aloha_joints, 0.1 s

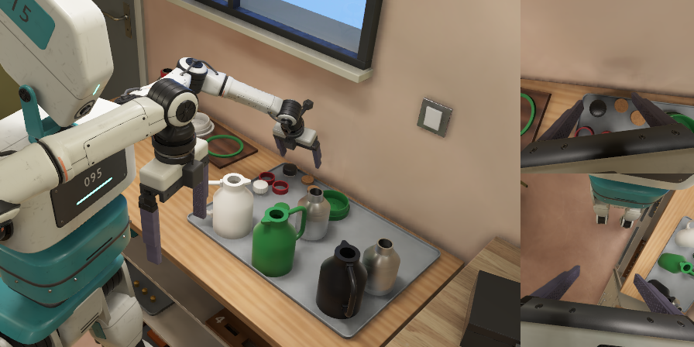R joints 136 17 -98 89 -47 96 -108, 371 -34 435, 0 0 -100, 0 100 0, 128. L joints 108 103 -126 79 -121 63 78, 262 796 84, 0 48 -88, 100 -2 -1, 114. Torso joints 388. Base. Camera 826 -650 1107, -36 73 -58, 88 47 5
[1.890, 1.792, -2.194, 1.386, -2.104, 1.105, 1.369, 0.89, 2.367, 0.291, -1.718, 1.558, -0.813, 1.679, -1.889, 1.00, 0.388, 0.000, 0.000, 0.000]

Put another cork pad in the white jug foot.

[1.753, 1.688, -2.165, 1.339, -2.042, 1.005, 1.392, 0.83, 2.366, 0.291, -1.718, 1.560, -0.814, 1.677, -1.888, 1.00, 0.390, 0.000, 0.000, 0.000]
